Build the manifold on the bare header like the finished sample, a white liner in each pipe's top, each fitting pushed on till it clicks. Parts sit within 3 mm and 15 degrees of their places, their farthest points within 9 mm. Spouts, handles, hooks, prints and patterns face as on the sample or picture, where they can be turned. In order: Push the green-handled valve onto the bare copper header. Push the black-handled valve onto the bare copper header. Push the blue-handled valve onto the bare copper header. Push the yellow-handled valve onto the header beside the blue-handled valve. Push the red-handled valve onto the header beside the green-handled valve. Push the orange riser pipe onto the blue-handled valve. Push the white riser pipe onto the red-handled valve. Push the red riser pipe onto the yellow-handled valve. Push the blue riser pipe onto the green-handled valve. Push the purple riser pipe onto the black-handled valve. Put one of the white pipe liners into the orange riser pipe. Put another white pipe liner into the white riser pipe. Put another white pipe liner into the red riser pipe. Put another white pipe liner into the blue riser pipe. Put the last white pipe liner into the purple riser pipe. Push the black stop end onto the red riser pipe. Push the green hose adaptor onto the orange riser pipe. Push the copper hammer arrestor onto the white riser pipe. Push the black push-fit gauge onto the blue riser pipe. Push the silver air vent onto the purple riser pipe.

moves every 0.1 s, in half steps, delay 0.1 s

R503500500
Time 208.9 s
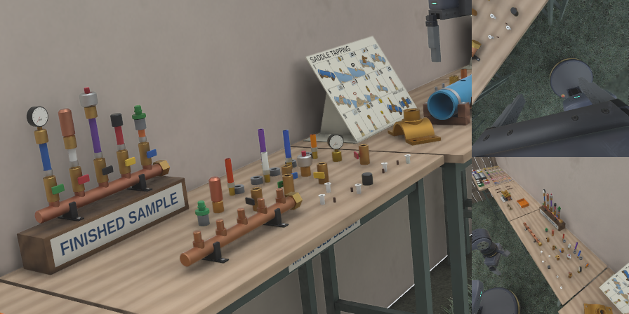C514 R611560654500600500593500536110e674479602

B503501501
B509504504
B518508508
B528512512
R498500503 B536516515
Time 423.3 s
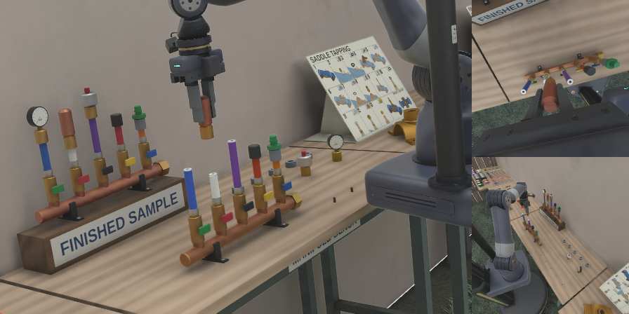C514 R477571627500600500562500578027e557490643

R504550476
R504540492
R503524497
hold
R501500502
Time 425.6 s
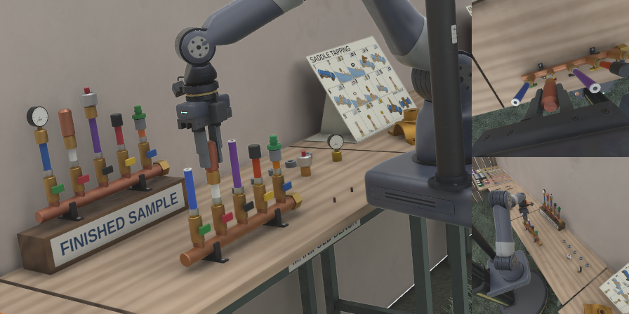C514 R477592622500600499562501578027e550495639

R503516500
R503522500
R501526502
R501530502
R501534502
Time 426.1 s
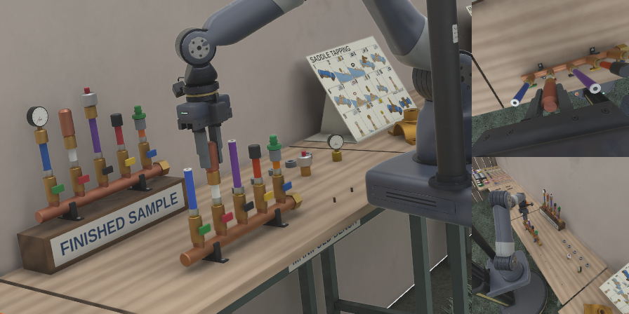C514 R477592622500600500562501578027e550495639

R503538500
R501542502
R501544502
R503530500
R503512500
R503508500
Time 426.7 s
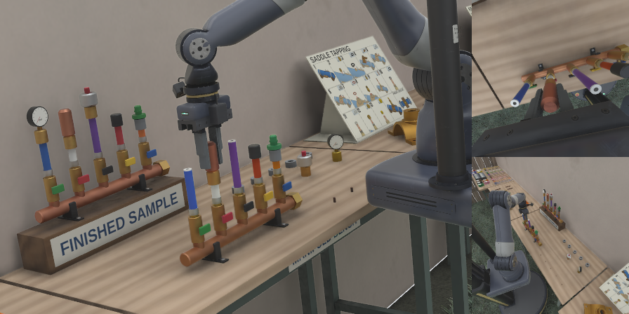C514 R477593622499600500562501578027e550495639

hold
hold
R501498502500500500500
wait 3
R501498502500500500515
hold
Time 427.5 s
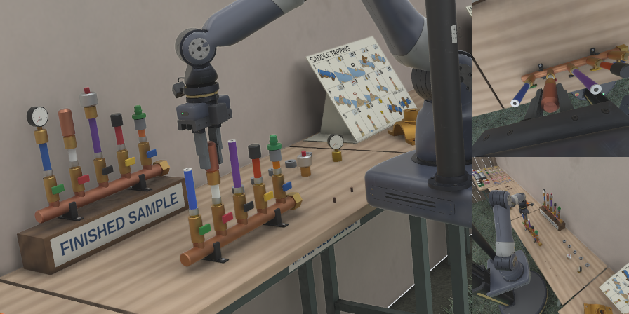C514 R477593622499600500562501578027e550495639

hold
R503500500
R503492500
R503474500
R503452500
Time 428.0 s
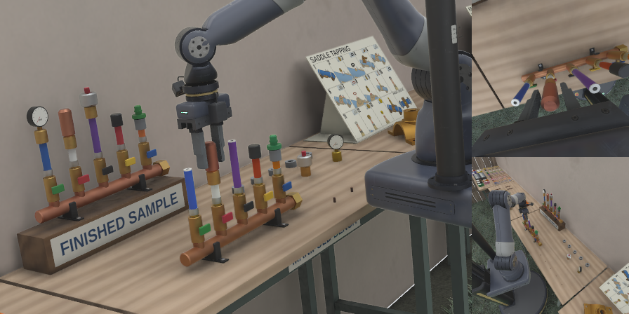C514 R477591622499600500562500578042e550495639

R504428502
R510422515499498498500
R524442545499496498500
R536474572500492500500
R544500588500490500500
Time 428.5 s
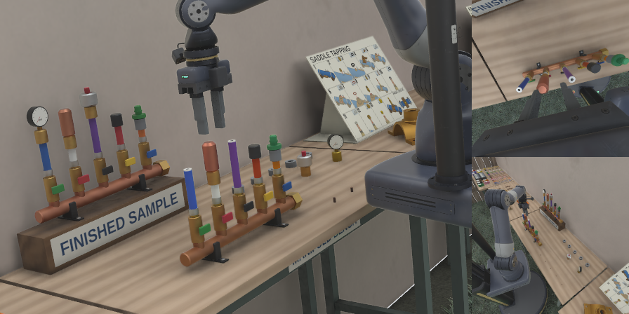C514 R481575628500600499560501580042e558490642

R549514594500488500500
R552520597500486500500
R549520594500486500500
R548522596502486499500
R549522594503486500500
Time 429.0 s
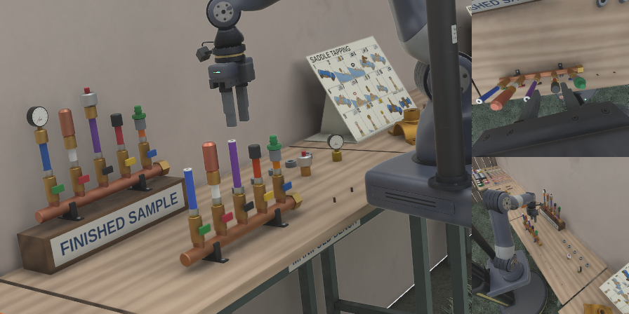C514 R494580654500600499550501587042e568484651

R549522594501484502500
R550520596500482500500
R552520597502482499500
R552522597502482499500
R549522594500482500500
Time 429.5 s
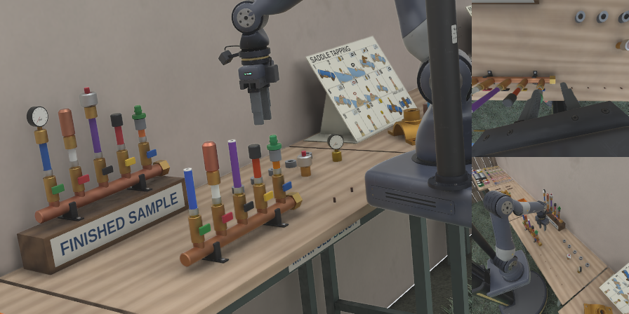C514 R507586680500600499535501594042e575482659

R550522596501482502500
R550522596503482500500
R548522596502482499500
R549522597502480499500
R550522596502480499500
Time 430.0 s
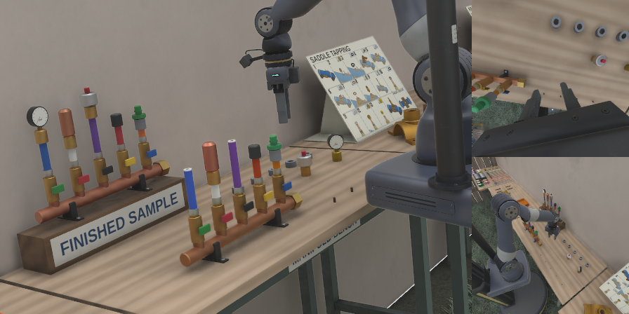C514 R521593706500600499518501598042e576483668

R549522594500482500500
R548522596501482502500
R548522596503482500500
R549522594502484499500
R548522593502484499500
